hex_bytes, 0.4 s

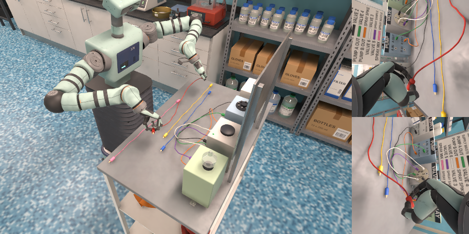R -88 745 697, 4 87 -49, 99 2 12, 3, tips 15 28 90, 15 49 91, 5 38 53. L 178 746 1135, 45 87 21, -39 -2 92, 3, tips 15 -28 90, 17 -49 91, 6 -38 52. Base. Camera 864, 1 68 73, 100 -1 0

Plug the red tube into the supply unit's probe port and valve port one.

78C8F073F72E81869BFFF8048117FE80B7FB7F38008008007A26EF7348EE81D986FFF8017EE7FD80080F7FF800800800800800800
